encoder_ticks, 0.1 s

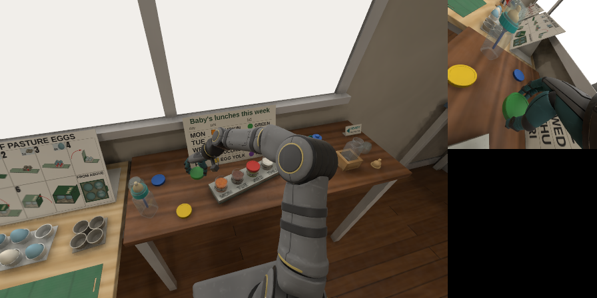R joints 29 41 43 94 9 33 -67, 541 121 91, 1 0 -100, 49 87 0, 49, tips 13 8 105, 22 70 105, 5 71 105. Torso joints 501. Base. Camera 20 139 698, 71 -17 -69, -24 -97 0
2383,2518,2533,3119,2151,2420,1282,49,13,8,105,22,70,105,5,71,105,501,0,0,2048

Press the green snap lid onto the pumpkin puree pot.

2529,2456,2590,3195,2190,2467,1201,35,17,52,90,18,46,100,5,47,98,501,0,0,2048
